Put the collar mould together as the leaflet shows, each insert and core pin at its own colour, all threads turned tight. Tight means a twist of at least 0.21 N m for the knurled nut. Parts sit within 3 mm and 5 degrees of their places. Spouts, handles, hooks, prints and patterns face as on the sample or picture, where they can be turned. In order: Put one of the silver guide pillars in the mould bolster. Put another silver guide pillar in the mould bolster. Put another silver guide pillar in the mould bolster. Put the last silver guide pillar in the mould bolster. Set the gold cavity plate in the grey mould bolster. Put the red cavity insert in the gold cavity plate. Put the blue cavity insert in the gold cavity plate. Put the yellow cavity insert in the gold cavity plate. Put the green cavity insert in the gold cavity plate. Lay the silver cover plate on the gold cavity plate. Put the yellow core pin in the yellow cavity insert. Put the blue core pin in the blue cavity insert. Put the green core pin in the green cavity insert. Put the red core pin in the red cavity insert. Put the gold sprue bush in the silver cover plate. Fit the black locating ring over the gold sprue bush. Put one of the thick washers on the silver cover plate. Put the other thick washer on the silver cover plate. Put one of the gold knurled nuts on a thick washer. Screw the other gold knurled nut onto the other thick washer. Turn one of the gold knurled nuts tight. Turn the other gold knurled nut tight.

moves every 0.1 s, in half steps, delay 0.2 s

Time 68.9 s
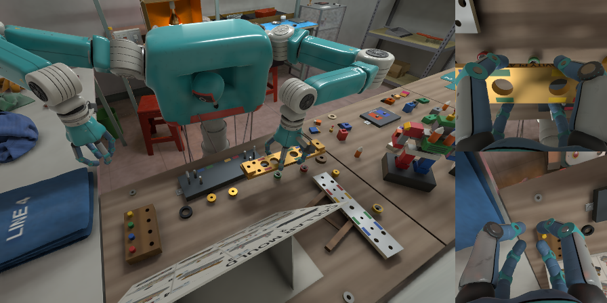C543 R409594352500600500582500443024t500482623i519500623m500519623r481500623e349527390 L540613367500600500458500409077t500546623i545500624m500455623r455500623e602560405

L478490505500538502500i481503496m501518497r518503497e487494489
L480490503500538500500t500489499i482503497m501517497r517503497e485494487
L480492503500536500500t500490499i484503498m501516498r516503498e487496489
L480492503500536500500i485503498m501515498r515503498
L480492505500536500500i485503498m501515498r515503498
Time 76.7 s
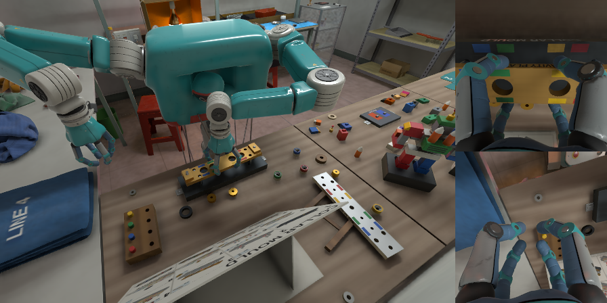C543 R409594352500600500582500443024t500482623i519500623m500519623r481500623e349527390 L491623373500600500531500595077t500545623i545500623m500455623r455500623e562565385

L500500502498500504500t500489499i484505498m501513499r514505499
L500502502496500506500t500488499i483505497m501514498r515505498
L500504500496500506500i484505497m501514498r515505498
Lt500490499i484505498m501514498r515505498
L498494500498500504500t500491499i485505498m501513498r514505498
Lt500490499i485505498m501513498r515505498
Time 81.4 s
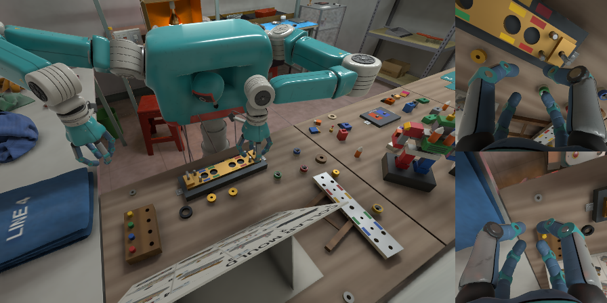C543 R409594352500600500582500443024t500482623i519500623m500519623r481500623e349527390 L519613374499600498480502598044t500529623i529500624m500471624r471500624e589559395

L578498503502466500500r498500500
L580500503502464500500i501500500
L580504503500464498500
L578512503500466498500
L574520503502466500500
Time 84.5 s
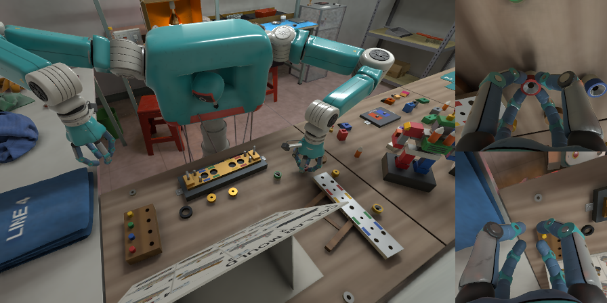C543 R409594352500600500582500443024t500482623i519500623m500519623r481500623e349527390 L563632375500600499421500561020t500516623i517500622m500483622r483500622e615566423

L460416505500510500500
L434426508502512500500
L415444512502512500500
L405464512500512500500
L399480513500512500500
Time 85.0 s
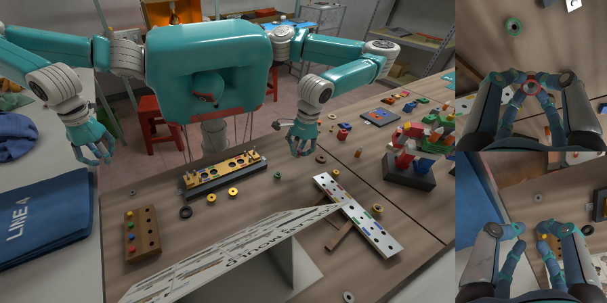C543 R409594352500600500582500443024t500482623i519500623m500519623r481500623e349527390 L551613376500600500427500568020t500516622i517500622m500483622r484500622e613558418

L397492515500510500500e429498430
L395500513500512500500
L397508513500512500500
L405522512500512500500
L417536511500510500500
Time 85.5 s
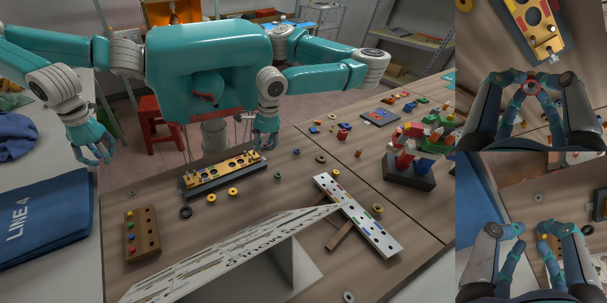C543 R409594352500600500582500443024t500482623i519500623m500519623r481500623e349527390 L526610379500600500434500575020t500516622i517500622m500483622r484500622e595557399

L441542510500508502500
L470540506
L492528503500502500500
L500512502
hold
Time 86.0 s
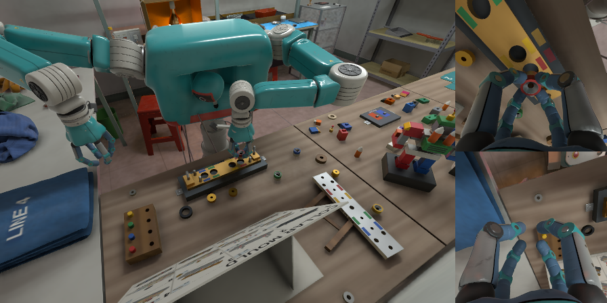C543 R409594352500600500582500443024t500482623i519500623m500519623r481500623e349527390 L507621381500600500440500580020t500516622i517500622m500483622r484500622e578564390

hold
hold
L498502500498500502500
L498510500498500504500
L500512502
L500512502
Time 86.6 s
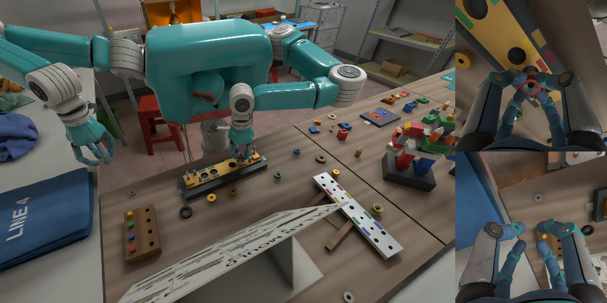C543 R409594352500600500582500443024t500482623i519500623m500519623r481500623e349527390 L506622381500600500440500580020t500516622i517500622m500483622r484500622e578566390

L500514502
L500514502
L500512502
L498508500
L498504500
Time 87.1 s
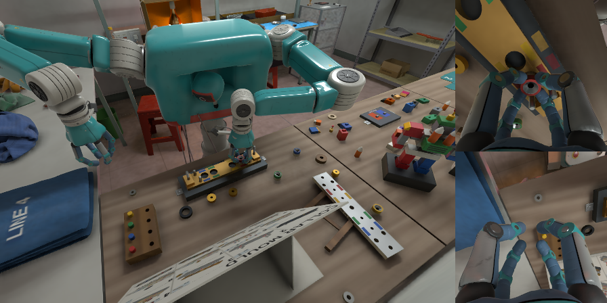C543 R409594352500600500582500443024t500482623i519500623m500519623r481500623e349527390 L507627381498600500440499580020t500516622i517500622m500483622r484500622e579569391

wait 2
Lt500492496i488500495m500512495r511500495
Lt500500501i499500500m500501500r501500500
Lt500501500i501500500m500499500r499500500
Lt500502500i503500500m500497500r498500500
Lt500503499i503500499m500497499r497500499
Lm500497500
Lt500502500
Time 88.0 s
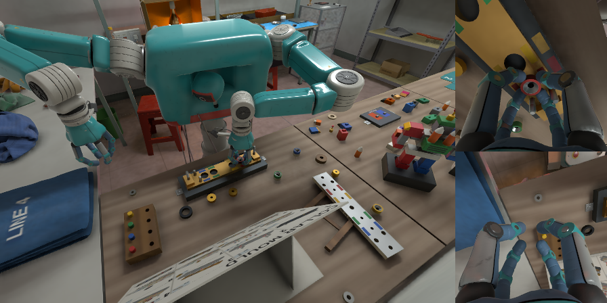C543 R409594352500600500582500443024t500482623i519500623m500519623r481500623e349527390 L506628381498600500441499580023t500518623i518500623m500481623r482500623e579569391

Lt500502500r499500500
Lm500497501
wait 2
L500478500t500505501i505500501m500492501r495500501
L502454502t500506501i506500501m500489501r494500501
L514432505m500494501r494500501
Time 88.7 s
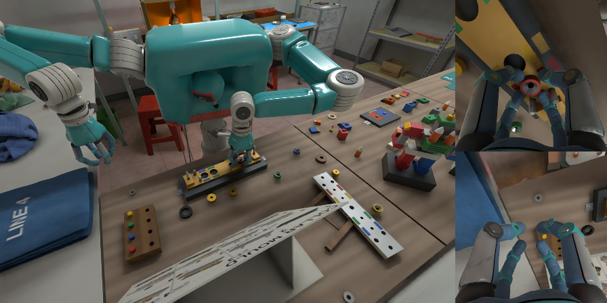C543 R409594352500600500582500443024t500482623i519500623m500519623r481500623e349527390 L506628381499600500440499580028t500521622i521500622m500480622r479500622e579569391

L533424510m500498500
L563440518500498500500i502500500m500501500
L588464526500496500500
L602480529
L604490529502498498500
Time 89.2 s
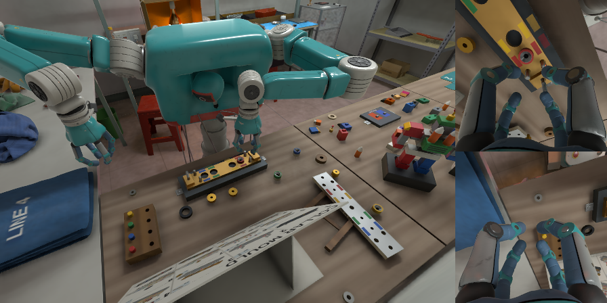C543 R409594352500600500582500443024t500482623i519500623m500519623r481500623e349527390 L514612383498600499440500580042t500527623i527500623m500471623r473500623e587560394

L604498529502498498500
L602504527
L602514527500498498500
L596526528500496498500
L578546527
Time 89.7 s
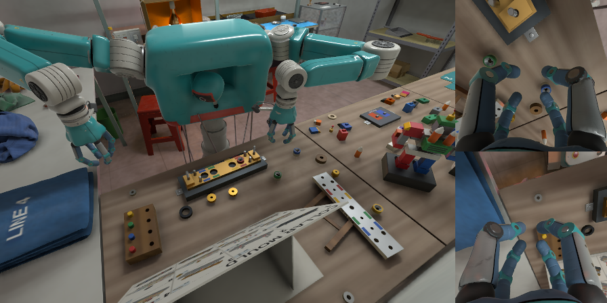C543 R409594352500600500582500443024t500482623i519500623m500519623r481500623e349527390 L543611391499600500438500579042t500527623i528500623m500472623r473500623e611557416

L556562522502498500500
L531558514
L510542507
L502520504
hold
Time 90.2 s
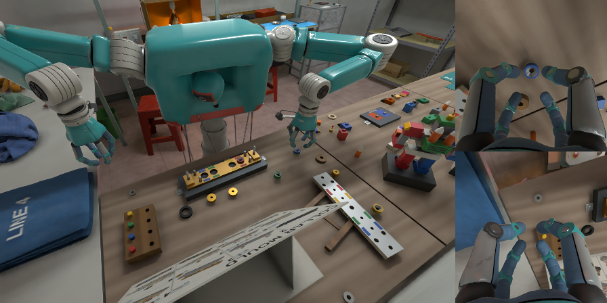C543 R409594352500600500582500443024t500482623i519500623m500519623r481500623e349527390 L562624397499600500437499577042t500527623i528500623m500472623r473500623e622560436

L498498500
L498498500
L500500500
L500514500498498498500
L498528500496500498500
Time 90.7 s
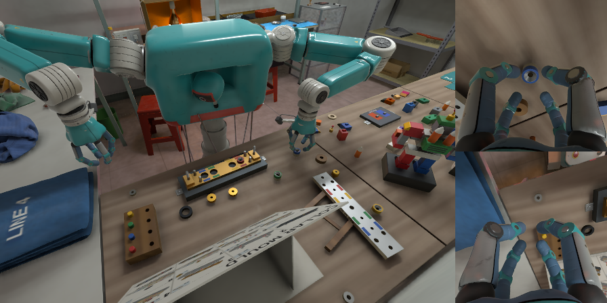C543 R409594352500600500582500443024t500482623i519500623m500519623r481500623e349527390 L562627398500600500437500577042t500527623i528500623m500472623r473500623e622561437

L498528500
L500520500
L500510500
hold
hold
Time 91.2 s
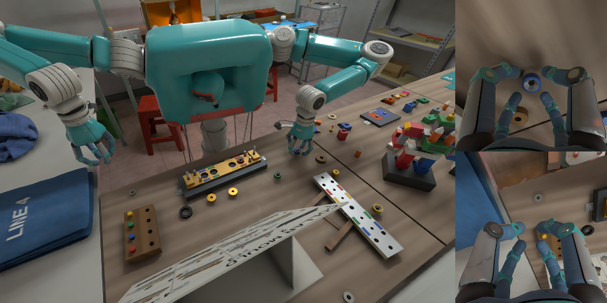C543 R409594352500600500582500443024t500482623i519500623m500519623r481500623e349527390 L562633397501600499437501577042t500527623i528500623m500472623r473500623e621565436

L498496502
Lt500495500i496500500m500504500r503500500
Lt500488500i488500500m500512500r511500500
Lm500512500r511500500
Lt500497499i496500499m500504499r504500499
Lt500492496i489500495m500511495r511500495
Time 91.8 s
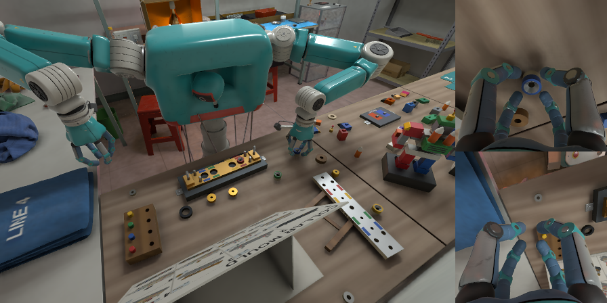C543 R409594352500600500582500443024t500482623i519500623m500519623r481500623e349527390 L562633397501600499437501577033t500522624i524500623m500476623r476500623e621566436

Lt500487493i484500491m500518490r517500491
L500494500t500486493i481500490m500520490r519500490
L498476500t500490495i486500493m500515493r514500493
L494456496e499470490
L475442482
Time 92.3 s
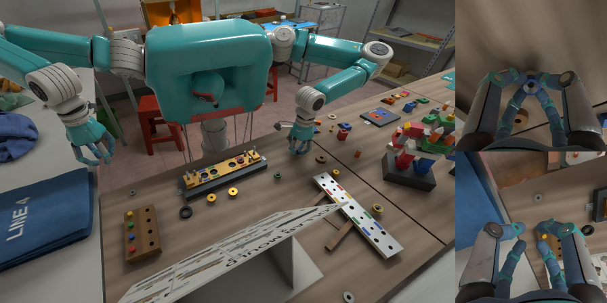C543 R409594352500600500582500443024t500482623i519500623m500519623r481500623e349527390 L562633397501600499437501577020t500516622i516500622m500483622r483500622e621566436

L452436465t500489495i485500493m500516492r515500493
L429448450t500487493i483500491m500518490r517500491
L416468443t500486492i481500489m500520488r520500489
L410484442t500485492i480500489m500521488
L408492442500502500500i480500488r521500488
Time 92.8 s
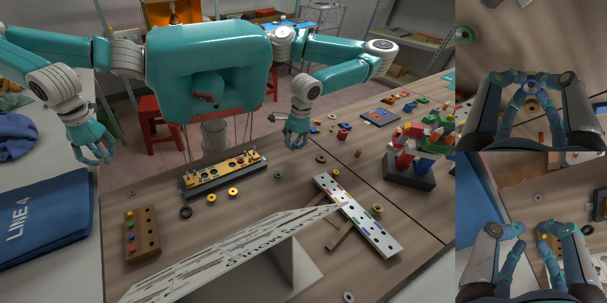C543 R409594352500600500582500443024t500482623i519500623m500519623r481500623e349527390 L552620390500600499437501577020t500516622i516500622m500483622r483500622e616561423

L406496446
L403496452500500500500
L399494460
L396494467
L394494475
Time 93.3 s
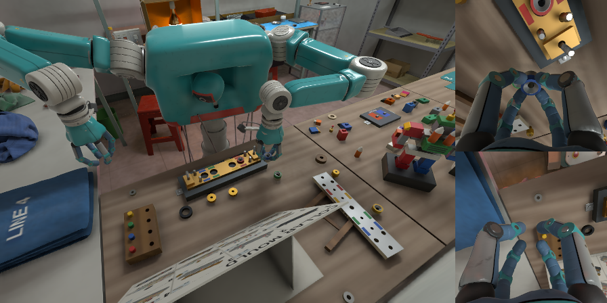C543 R409594352500600500582500443024t500482623i519500623m500519623r481500623e349527390 L526618374501600500437501578019t500516622i516500622m500483622r483500622e594564399

L395494481500502500500
L393496487
L391498491
L395502493
L407506494
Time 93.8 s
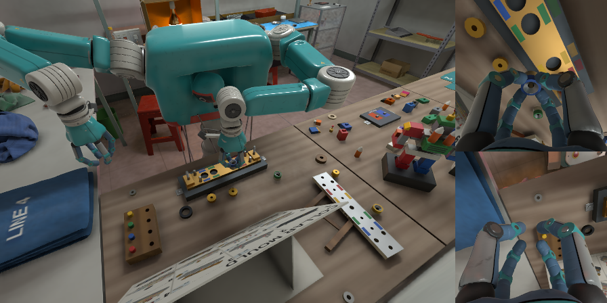C543 R409594352500600500582500443024t500482623i519500623m500519623r481500623e349527390 L499617368501600500437500578019t500516622i516500622m500483622r483500622e566564386

L436514496
L466520500
L488514501
L498504500500502502500
hold
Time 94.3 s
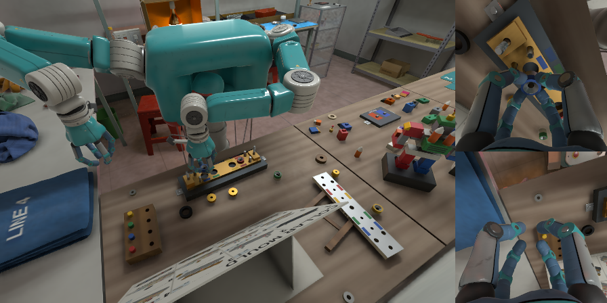C543 R409594352500600500582500443024t500482623i519500623m500519623r481500623e349527390 L476620366501600500438500578019t500516622i516500622m500483622r483500622e545565384

L500496502
hold
hold
L500502502
L498510504500500502500
L498512504
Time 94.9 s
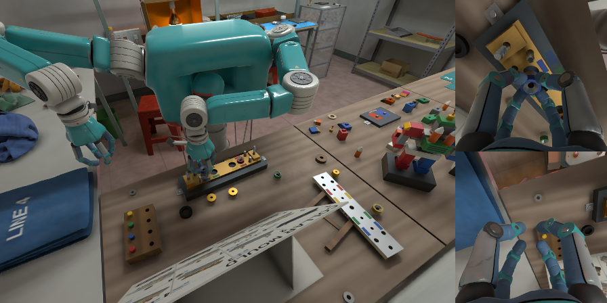C543 R409594352500600500582500443024t500482623i519500623m500519623r481500623e349527390 L475622366500600500438500579019t500516622i516500622m500483622r483500622e545566384

L500512502498500502500
L500512500
L500512500
L498510502
L498508502
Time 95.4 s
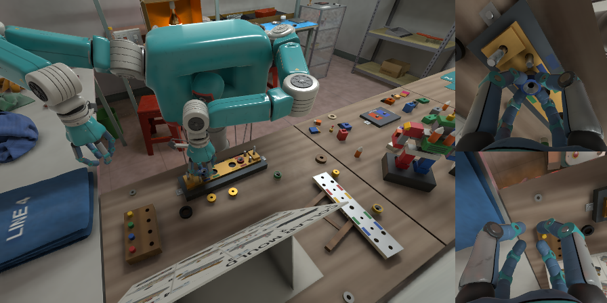C543 R409594352500600500582500443024t500482623i519500623m500519623r481500623e349527390 L475625366498600500438499579019t500516622i516500622m500483622r483500622e546568384

L500504502
hold
hold
Lt500492496i490500495m500511495r511500495
Lt500499500i499500500m500501500r501500500
Lt500502500i501500500m500499500r499500500
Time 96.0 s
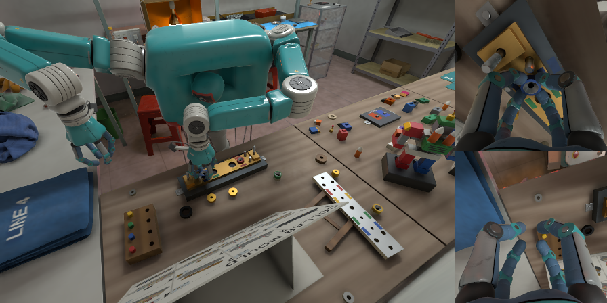C543 R409594352500600500582500443024t500482623i519500623m500519623r481500623e349527390 L475628366498600500438499579019t500516622i516500622m500483622r483500622e546570384

Lt500503500i502500500m500498500r497500500
Lt500503500i502500500m500498500r497500500
Lt500502500
Lr499500500
Lt500502500i501500500m500499500
